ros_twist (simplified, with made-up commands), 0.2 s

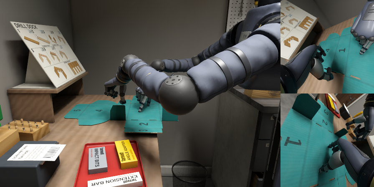R 505 -129 -4, 19 -5 -98, 27 96 0, 58, tips 13 -3 125, 14 95 127, 6 45 63, -10 42 56, -22 41 51. L 603 10 62, 11 -9 -99, -74 66 -14, 30, tips 16 -16 107, 16 -78 108, 6 -44 74, -10 -40 66, -21 -39 59. Base. Camera 333 834 339, 19 -94 -27, -98 -20 0

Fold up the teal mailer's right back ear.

right_twist: {linear: {x: 0.007, y: -0.008, z: 0.088}, angular: {x: 0.00, y: 0.00, z: 0.00}}
right_gripper: {position: 0.056}
right_thumb: {thumb_x: -0.001, thumb_y: -0.046, thumb_z: -0.004}
right_index: {index_x: -0.003, index_y: 0.047, index_z: -0.010}
right_middle: {middle_x: 0.000, middle_y: -0.004, middle_z: 0.052}
right_ring: {ring_x: 0.004, ring_y: -0.010, ring_z: 0.045}
right_little: {little_x: 0.003, little_y: -0.009, little_z: 0.038}
left_twist: {linear: {x: -0.097, y: -0.082, z: 0.009}, angular: {x: 0.24, y: -0.02, z: -0.24}}
left_gripper: {position: 0.036}
left_thumb: {thumb_x: -0.005, thumb_y: 0.008, thumb_z: 0.017}
left_index: {index_x: -0.001, index_y: -0.018, index_z: 0.023}
left_middle: {middle_x: 0.000, middle_y: 0.000, middle_z: 0.000}
left_ring: {ring_x: 0.000, ring_y: 0.000, ring_z: 0.000}
left_little: {little_x: 0.000, little_y: 0.000, little_z: 0.000}
cmd_vel: {linear: {x: 0.000, y: 0.000}, angular: {z: 0.00}}
